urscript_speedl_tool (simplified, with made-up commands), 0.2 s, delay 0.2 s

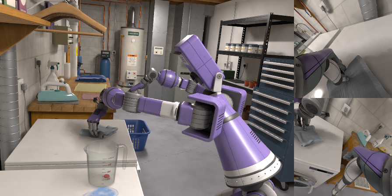R -57 386 1603, 0 100 0, -100 0 7, 96, tips 15 -12 123, 21 103 125, 3 107 125, -13 107 122. L -261 502 1290, 1 100 0, 41 0 91, 8, tips 16 -26 124, 22 -49 125, 4 -49 126, -13 -48 122. Camera 529, 2 21 98, 100 -7 0

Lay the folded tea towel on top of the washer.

right: speedl(in_tool([0.000, 0.000, 0.000, 0.00, 0.00, 0.00]), a=5)
right: rq_move(0)
right: set_thumb([0.000, 0.000, 0.000])
right: set_index([0.000, 0.000, 0.000])
right: set_middle([0.000, 0.000, 0.000])
right: set_ring([0.000, 0.000, 0.000])
left: speedl(in_tool([-0.015, -0.143, -0.040, -0.01, 0.00, -0.14]), a=5)
left: rq_move(255)
left: set_thumb([-0.002, -0.005, -0.003])
left: set_index([0.000, 0.000, 0.000])
left: set_middle([0.000, 0.000, 0.000])
left: set_ring([0.000, 0.000, 0.000])
